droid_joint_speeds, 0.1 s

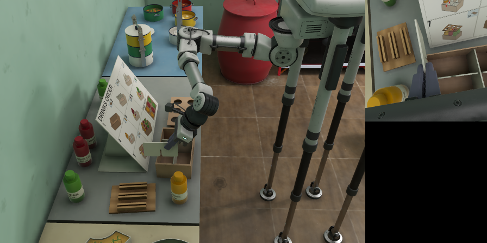R joints 14 96 -93 114 -120 94 106, 701 293 156, 58 -6 -81, -11 -99 -1, 2. Torso joints 635. Base. Camera 688 1226 1065, -3 -76 -65, -100 7 -3

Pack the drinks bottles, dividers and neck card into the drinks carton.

[0.22, 0.01, 0.04, 0.49, 0.06, 0.19, 0.30, 1.00, 0.000, 0.000, 0.000, 0.00]
